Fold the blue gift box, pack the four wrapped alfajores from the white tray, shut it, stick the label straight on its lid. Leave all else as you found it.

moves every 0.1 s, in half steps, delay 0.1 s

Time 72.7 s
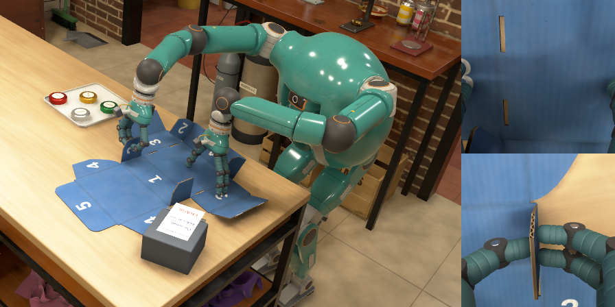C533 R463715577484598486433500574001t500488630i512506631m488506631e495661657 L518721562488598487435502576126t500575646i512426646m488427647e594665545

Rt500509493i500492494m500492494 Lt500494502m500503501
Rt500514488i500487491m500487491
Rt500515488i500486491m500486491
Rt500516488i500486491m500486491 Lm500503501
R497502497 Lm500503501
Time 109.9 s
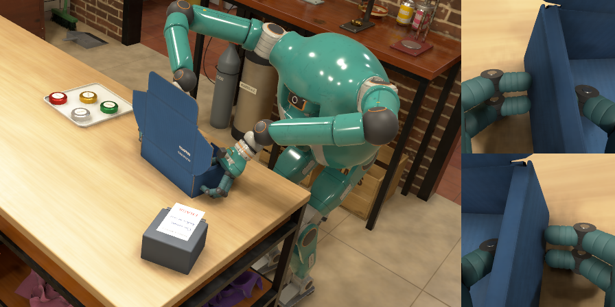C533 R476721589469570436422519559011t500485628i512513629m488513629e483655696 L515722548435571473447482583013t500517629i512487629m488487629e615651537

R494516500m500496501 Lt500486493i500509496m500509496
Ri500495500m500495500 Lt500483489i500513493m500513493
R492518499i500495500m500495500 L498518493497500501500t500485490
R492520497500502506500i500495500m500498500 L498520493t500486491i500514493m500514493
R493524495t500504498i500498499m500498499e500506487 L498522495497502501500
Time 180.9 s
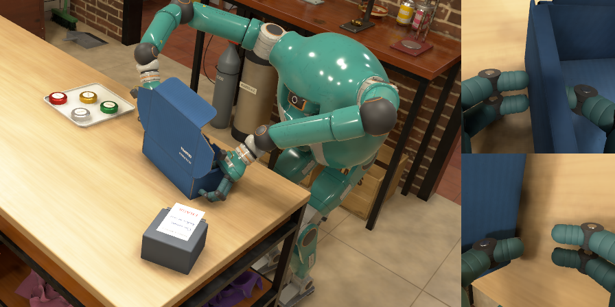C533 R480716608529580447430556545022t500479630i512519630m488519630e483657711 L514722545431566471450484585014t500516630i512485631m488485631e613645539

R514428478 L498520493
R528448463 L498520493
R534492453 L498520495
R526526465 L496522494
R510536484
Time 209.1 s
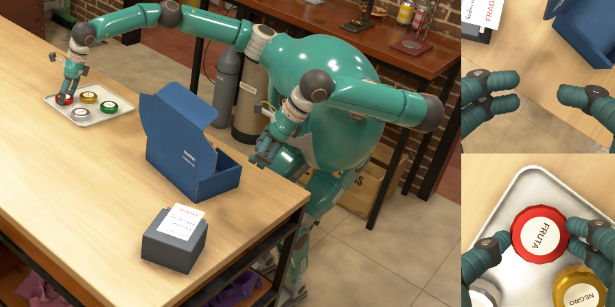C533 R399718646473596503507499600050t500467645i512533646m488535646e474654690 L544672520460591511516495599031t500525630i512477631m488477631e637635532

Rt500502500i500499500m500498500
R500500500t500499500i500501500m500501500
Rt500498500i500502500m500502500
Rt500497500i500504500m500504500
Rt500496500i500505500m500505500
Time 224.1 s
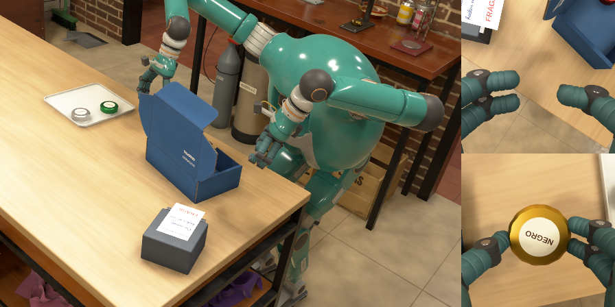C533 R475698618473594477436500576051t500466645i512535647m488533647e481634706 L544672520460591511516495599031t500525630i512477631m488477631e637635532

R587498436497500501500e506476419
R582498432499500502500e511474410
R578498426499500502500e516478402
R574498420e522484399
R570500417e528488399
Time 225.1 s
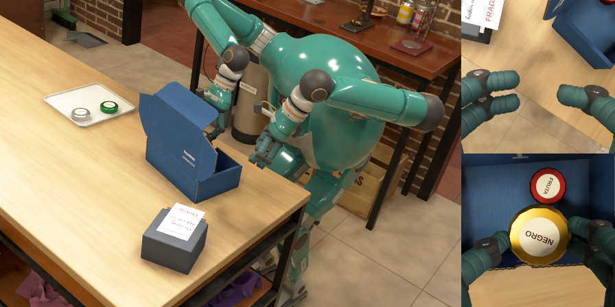C533 R514697578472593477436500577051t500466645i512535647m488533647e494627659 L544672520460591511516495599031t500525630i512477631m488477631e637635532

R518542426
R483570441501498498500
R463580455501498496500
R462574465501500496500e499550474
R469558474
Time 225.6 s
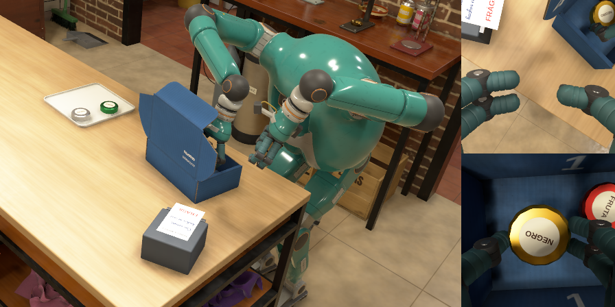C533 R513712561474594478435500576051t500466645i512535647m488533647e500638642 L544672520460591511516495599031t500525630i512477631m488477631e637635532

R479540482
R488518491
R496506499
hold
hold
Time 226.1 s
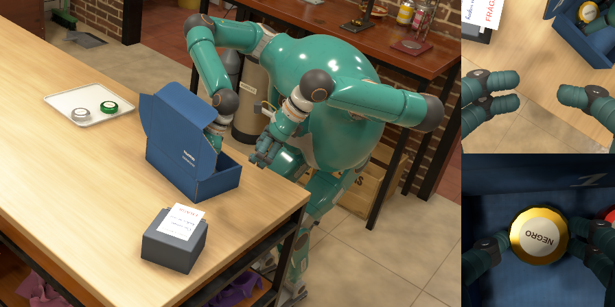C533 R510720558474594478435500576051t500466645i512535647m488533647e500644639 L544672520460591511516495599031t500525630i512477631m488477631e637635532

Rt500508499i500493499m500493499
Rt500503500i500498500m500498500
R500500500t500499500i500501500m500501500
Rt500498500i500502500m500502500
Rt500497500i500503500m500504500
Rt500496500i500504500m500505500
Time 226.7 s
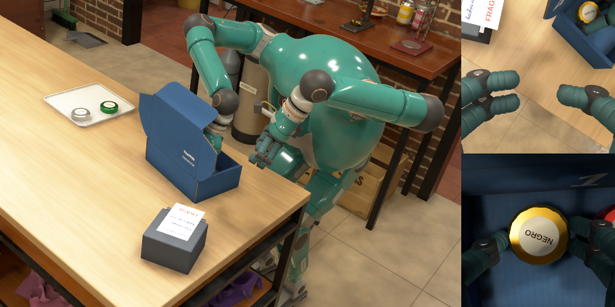C533 R510720558474594478435500576055t500464645i512536647m488535646e500644639 L544672520460591511516495599031t500525630i512477631m488477631e637635532

Rt500494500i500505500m500508500
Rm500506500
Rt500496500
Rm500501500
Rt500499500i500501500
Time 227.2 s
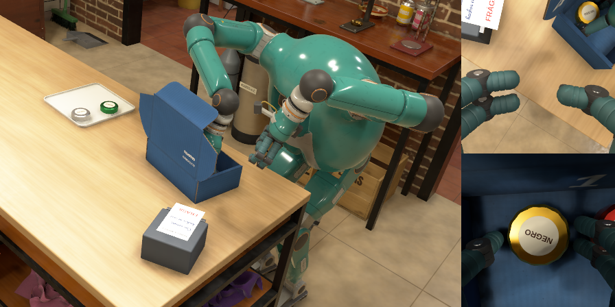C533 R509720558474594478435500576067t500457646i512541647m488542646e500644639 L544672520460591511516495599031t500525630i512477631m488477631e637635532

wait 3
R503494503
R520462516
R537428533497500501500
R544412543497500503500
R537418550499500504500
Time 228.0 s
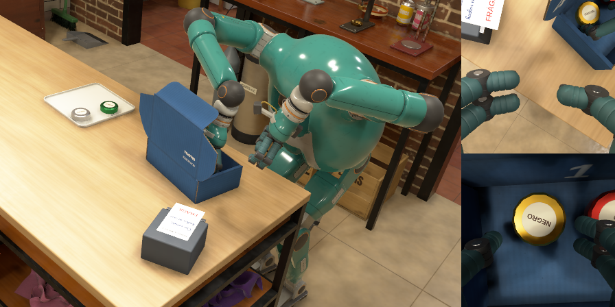C533 R515709562473593477435500576068t500457646i512542647m488542646e500635644 L544672520460591511516495599031t500525630i512477631m488477631e637635532

R509438563e487448553
R477460577500500500500e470460572
R450480584
R439494586
R435502585
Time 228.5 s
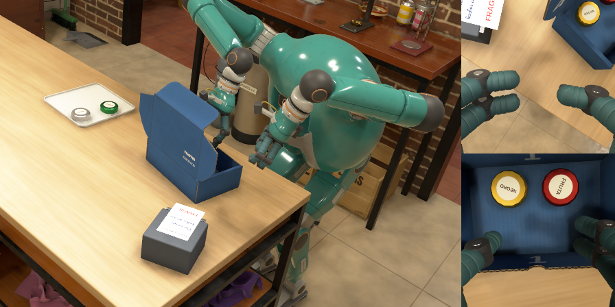C533 R513697579472593475435500576068t500457646i512542647m488542646e494627658 L544672520460591511516495599031t500525630i512477631m488477631e637635532

R434502582
R432502582502502501500e468506595
R432502582503504499500e476506596
R430502577501510496500e479514592
R425504573502516494500e484518586
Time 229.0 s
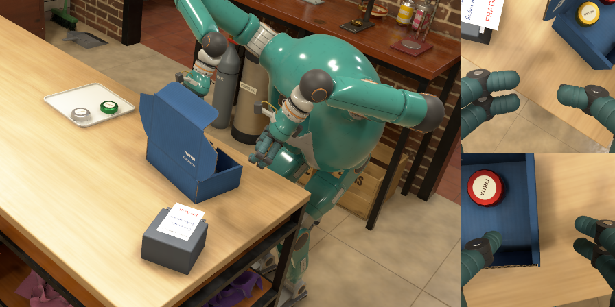C533 R495698602472593476436500577068t500457646i512542647m488542646e484628684 L544672520460591511516495599031t500525630i512477631m488477631e637635532

R420508569505522493500e489520572
R416510563505526491500e493520561
R412512560505530491500e495522549
R411512557505534491500e498518542
R411510557506534489500e499516533
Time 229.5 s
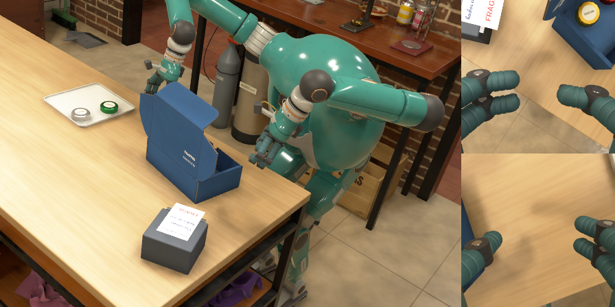C533 R470700622475596486457502590068t500457646i512542647m488542646e481635706 L544672520460591511516495599031t500525630i512477631m488477631e637635532

R411510557504534489500e498516529
R413512558504534489500
R411512557506534489500
R411510557506534489500
R417510553505532491500
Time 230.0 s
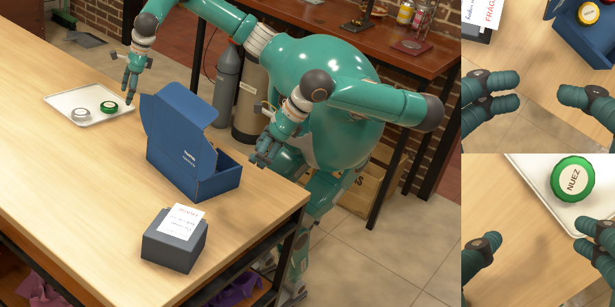C533 R448703636482598496484501599068t500457646i512542647m488542646e480639711 L544672520460591511516495599031t500525630i512477631m488477631e637635532

R449506535504520495500
R483502511
hold
R501500498499500502500
hold
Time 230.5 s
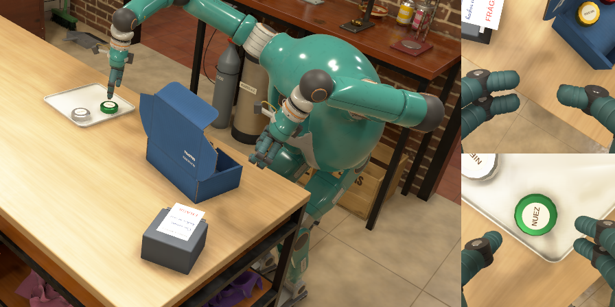C533 R437704643487599500500499600068t500457646i512542647m488542646e479641710 L544672520460591511516495599031t500525630i512477631m488477631e637635532

R500506500
R497540497e498506495
R495576496e493516491
R495578496e491522490
R494558498497498501500e493518495
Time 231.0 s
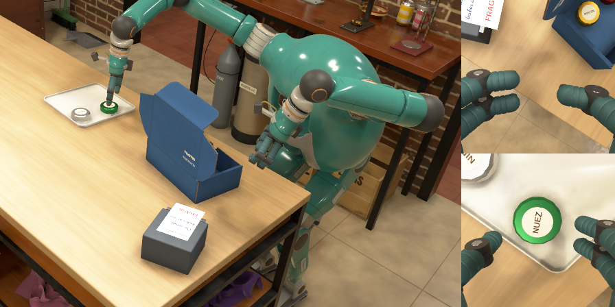C533 R436714643486599500500500600068t500457646i512542647m488542646e478644709 L544672520460591511516495599031t500525630i512477631m488477631e637635532

R496530501e497508497
R499508502
R500502500
hold
Rt500504500i500496500m500496500
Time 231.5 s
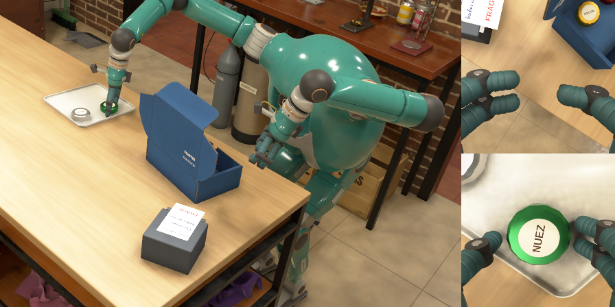C533 R436720643486599499499500600068t500457646i512542647m488542646e478645708 L544672520460591511516495599031t500525630i512477631m488477631e637635532

Rt500505500i500495500m500495500
Rt500505500i500495500
Rt500505500i500495500m500495501
Rt500505500i500495500m500495501
Rt500505500i500495500
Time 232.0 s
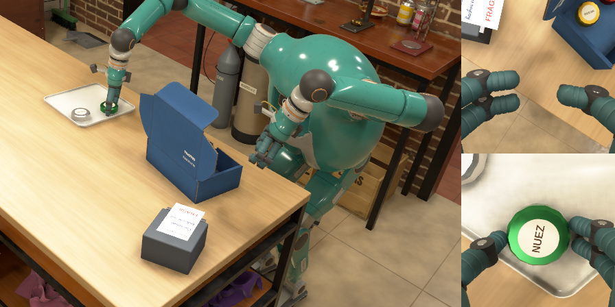C533 R436720643486599500499500600057t500464646i512535647m488540647e478645708 L544672520460591511516495599031t500525630i512477631m488477631e637635532

Rt500500499i500499500m500495500
Rt500499500
Rm500495500
Rm500495500
Rm500495500
Rm500495500
Rm500495500
Rm500495500
Rm500495500
Rm500495500
Rm500495500
Rm500499500
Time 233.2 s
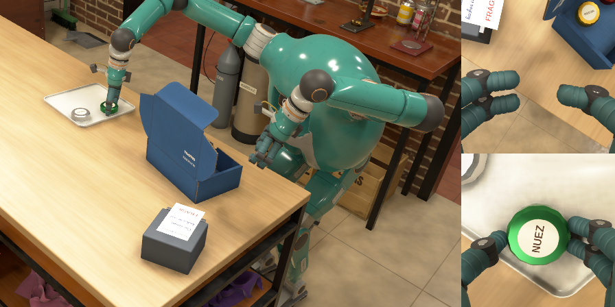C533 R436720643486599500499500600054t500463646i512535647m488533646e478645708 L544672520460591511516495599031t500525630i512477631m488477631e637635532

Rt500505499i500496499m500497499
Rt500509498i500493499m500494499
R500494500t500512498i500491499m500491499
R501456498
R504414495t500511498i500491498m500491498
R525402484499492504500t500511498m500491498
R550418469498482506500
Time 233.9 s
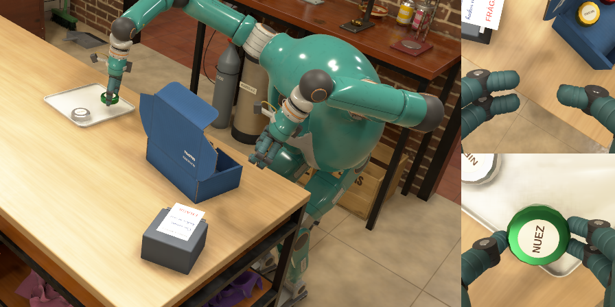C533 R438706641485599498497501600051t500465645i512533646m488532646e479641710 L544672520460591511516495599031t500525630i512477631m488477631e637635532

R572450454497472509500m500491499
R587478447497468509500e508478496
R593492444496466511500e506480489
R593496442496466511500e503482480
R593498442496466511500e501484473
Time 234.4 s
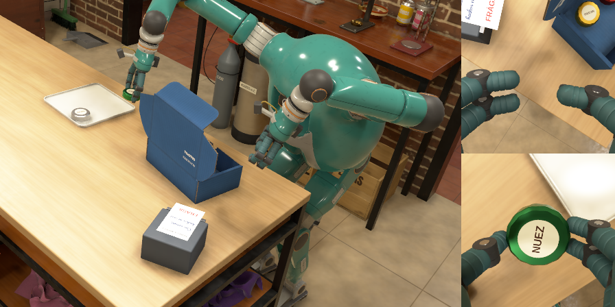C533 R460698627476597490468502595051t500465645i512533646m488532647e481635708 L544672520460591511516495599031t500525630i512477631m488477631e637635532

R593496442494466511500e501486467
R593496442495466509500e502484458
R592496440497468509500e504480448
R588496434497472509500e507478434
R583500430497478508500e511480423
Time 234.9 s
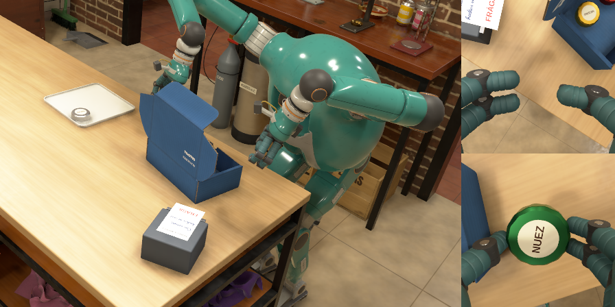C533 R485698611471593479441500581051t500465645i512533646m488532647e482630695 L544672520460591511516495599031t500525630i512477631m488477631e637635532

R578498424497486503500e517482412
R572498420497492501500e525484403
R567500414500496500500e528490399
R562508416501498496500e532498401
R547534436509500486500
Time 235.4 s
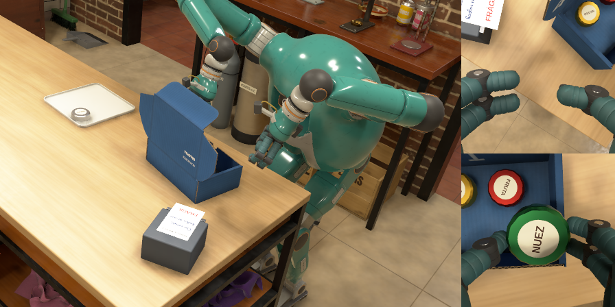C533 R503698591472593476435500576051t500465645i512533646m488532647e487627674 L544672520460591511516495599031t500525630i512477631m488477631e637635532

R528560459516500478500
R511578481519500477500
R505582493515500482500
R502570501509500488500
R502550501505500493500
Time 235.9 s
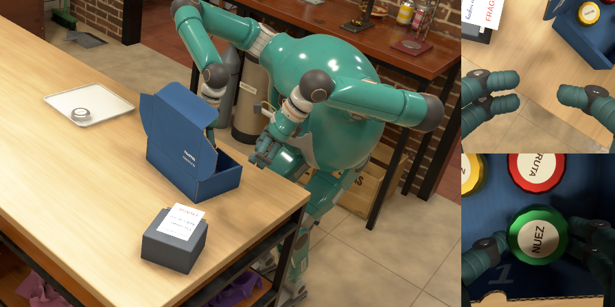C533 R509716583487599489436500577051t500465645i512533646m488532647e488637658 L544672520460591511516495599031t500525630i512477631m488477631e637635532

R500524500
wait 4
Rt500506499i500496499m500495499
Rt500499500i500499500m500499500
Rt500498500i500501500m500502500
Rt500498500i500503500m500503500
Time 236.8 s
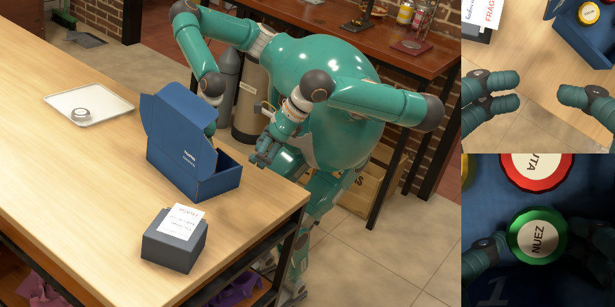C533 R509720583489599490436500577054t500463645i512534646m488533647e488641656 L544672520460591511516495599031t500525630i512477631m488477631e637635532

Rt500497500i500504500m500504500
Rt500494500i500507500m500508500
Rt500495500
hold
hold
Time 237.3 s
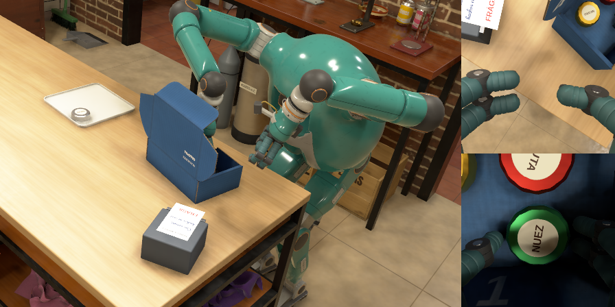C533 R509720583489599490436500577067t500457645i512541646m488541647e488641656 L544672520460591511516495599031t500525630i512477631m488477631e637635532

hold
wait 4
R498476499497500503500
R498434499493500508500e508458518
R497406503488500517500e513438528
R497408509481498523500e515436535
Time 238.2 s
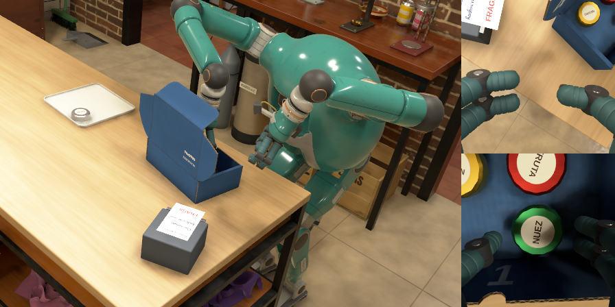C533 R509708584483597485436500577067t500457645i512541646m488541647e489634660 L544672520460591511516495599031t500525630i512477631m488477631e637635532

R482430527481500523500
R461458556488500515500
R443480575494500506500
R434494582
R429502579500502500500e475512597
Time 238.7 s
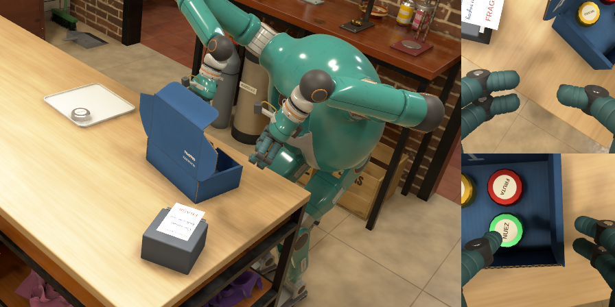C533 R497697598472593475435501576067t500457645i512541646m488541647e484628681 L544672520460591511516495599031t500525630i512477631m488477631e637635532

R424504570503506497500e483512588
R415504559504508495500
R405508546505510493500
R400510536506512494500
R398510529507514492500
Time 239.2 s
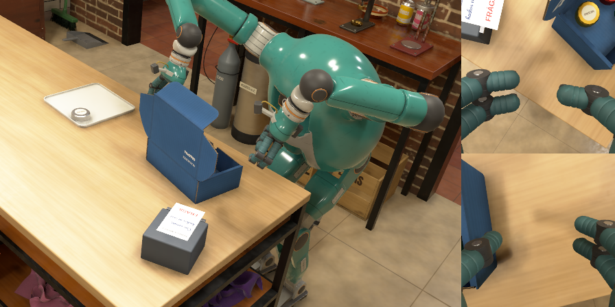C533 R473699613474595480441501581067t500457645i512541646m488541647e481634699 L544672520460591511516495599031t500525630i512477631m488477631e637635532

R399510527505516491500
R399510525505516491500e494514504
R398510525505514493500e496510494
R398510525505514493500
R397510526505514491500
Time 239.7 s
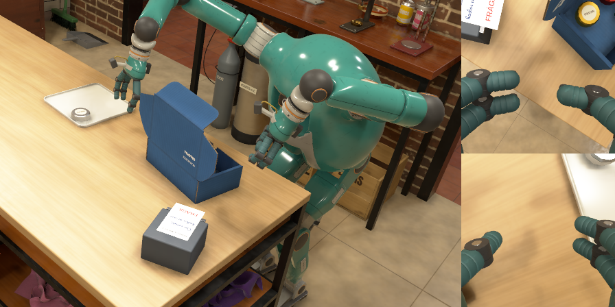C533 R446702621480597488453502588067t500457645i512541646m488541647e479638700 L544672520460591511516495599031t500525630i512477631m488477631e637635532

R397508526505514491500
R398510525505514493500
R400508523506514494500
R419506519506512496500
R458502510
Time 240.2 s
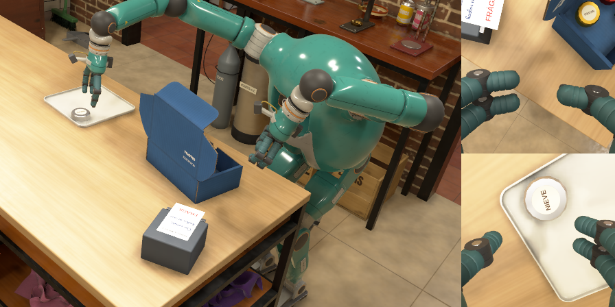C533 R420704627487599495464500593067t500457645i512541646m488541647e476646688 L544672520460591511516495599031t500525630i512477631m488477631e637635532

hold
hold
R500500500
R496520499
R493560495500502500500
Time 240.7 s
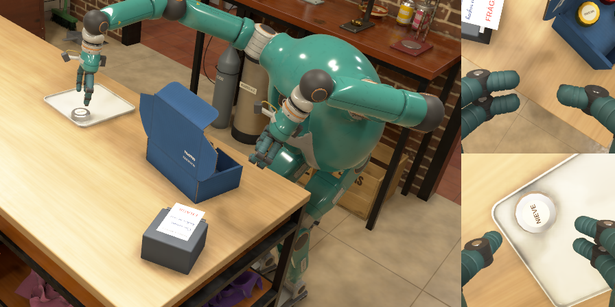C533 R419705627487599495465500594067t500457645i512541646m488541647e476647687 L544672520460591511516495599031t500525630i512477631m488477631e637635532

R490582492
R491570495
R494544498
R498520499
hold
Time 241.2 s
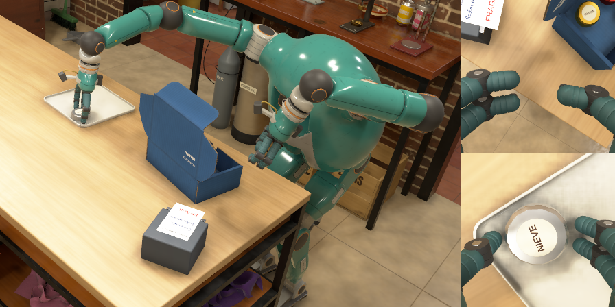C533 R417720626487599495466500594067t500457645i512541646m488542646e475654685 L544672520460591511516495599031t500525630i512477631m488477631e637635532

hold
Rt500504500i500497500m500497500
Rt500505500i500495500m500495500
Rt500505500i500495500
Rt500505500i500495500m500495500
Rt500505500i500495500m500495500
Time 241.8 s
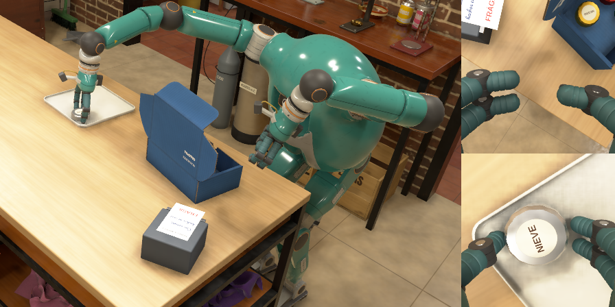C533 R417720626487599495466500594059t500462645i512537646m488540646e475654684 L544672520460591511516495599031t500525630i512477631m488477631e637635532

Rt500505500i500495500m500495500
Rt500501500i500499500m500500501
Rt500504499i500497499m500497500
Rt500508499i500493499m500494500
Rt500511498i500491499m500491500
R500498500i500490499
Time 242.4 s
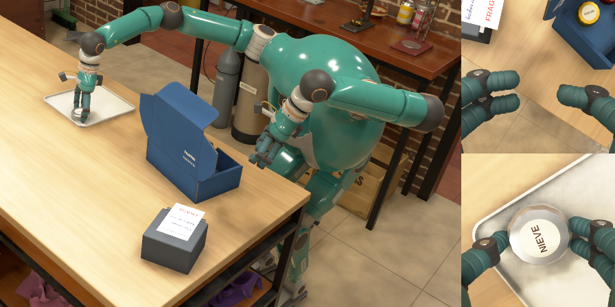C533 R417720626486599495466500594053t500466645i512535646m488537646e475654684 L544672520460591511516495599031t500525630i512477631m488477631e637635532

R501462498t500511498i500487498m500492499e503478497
R503420497i500486498m500494499e510460502
R526402492497496501500e511448517
R550416491497492503500
R576444483495490507500
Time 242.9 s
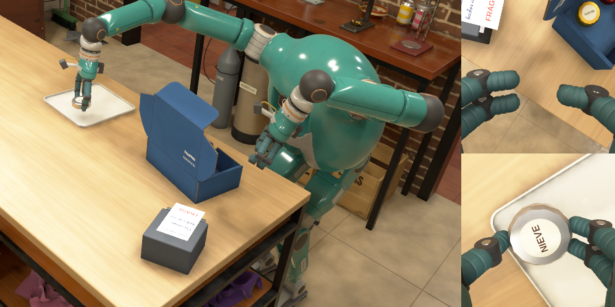C533 R419707625486599494465500594051t500467645i512535647m488534646e476647686 L544672520460591511516495599031t500525630i512477631m488477631e637635532

R595474479495488507500
R604490476495486507500
R604496476495486507500
R604498476495486509500
R604498476495486509500e510478514
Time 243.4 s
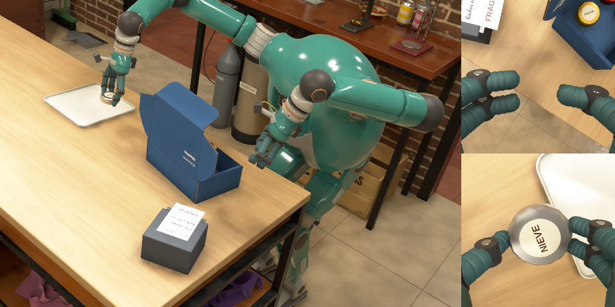C533 R446699619479597488453501588051t500467645i512535647m488534646e479637700 L544672520460591511516495599031t500525630i512477631m488477631e637635532

R606496477495486507500
R607496475495484507500
R605498474495484507500
R603498474495486507500
R600498466495488507500e511476459
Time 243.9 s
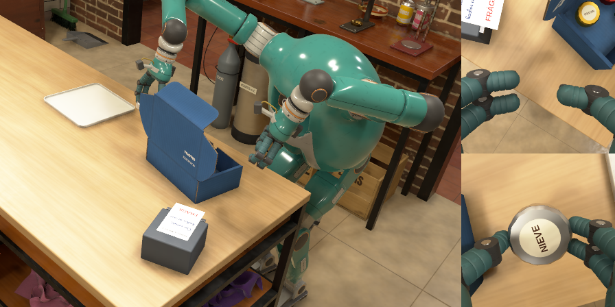C533 R474698613474594480442501581051t500467645i512535647m488534646e481632698 L544672520460591511516495599031t500525630i512477631m488477631e637635532

R595498456496490505500e515472442
R588498445499492504500e516476425
R581498434499496502500e521480412
R573498422e528482404
R566500418
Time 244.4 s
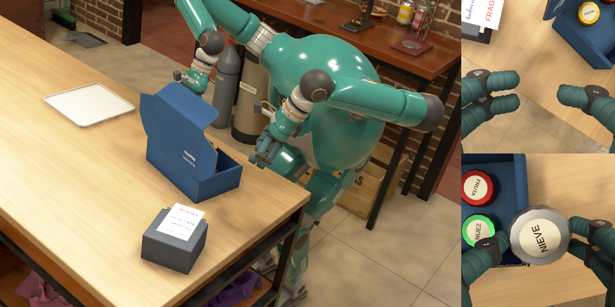C533 R499697598471593476436500577051t500467645i512535647m488534646e487626677 L544672520460591511516495599031t500525630i512477631m488477631e637635532

R565500415498498499500
R565500415
R564502417501500498500
R563508419503500497500e553510413
R546534438509500488500e537526428
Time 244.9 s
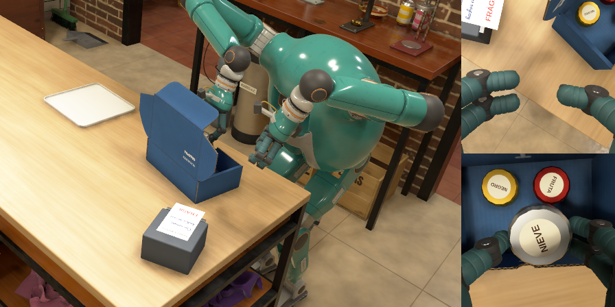C533 R516698575472593477436500577051t500467645i512535647m488534646e498627651 L544672520460591511516495599031t500525630i512477631m488477631e637635532

R526560463516500480500
R508578484516500478500
R504582495515500482500
R502568501509500488500
R502548501505498493500
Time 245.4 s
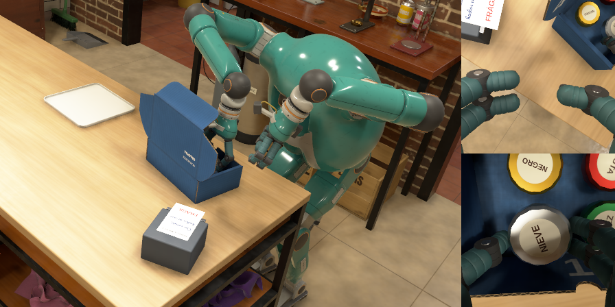C533 R522714568486598489436500577051t500467645i512535647m488534646e499639642 L544672520460591511516495599031t500525630i512477631m488477631e637635532

R500526500
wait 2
Rt500509498i500490498m500497499
Rt500504500i500496500m500499500
Rt500499500i500501500m500501500
R500498500t500498500i500502500m500502500
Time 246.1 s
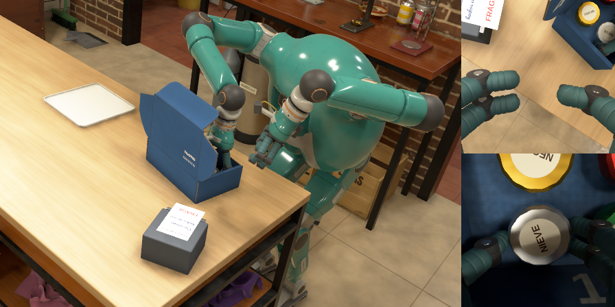C533 R522720568489599491436500576052t500466646i512536647m488534646e498644640 L544672520460591511516495599031t500525630i512477631m488477631e637635532

Rt500497500i500503500m500503500
Rt500496500i500504500m500504500
Rt500494500i500505500m500505500
Ri500503500
hold
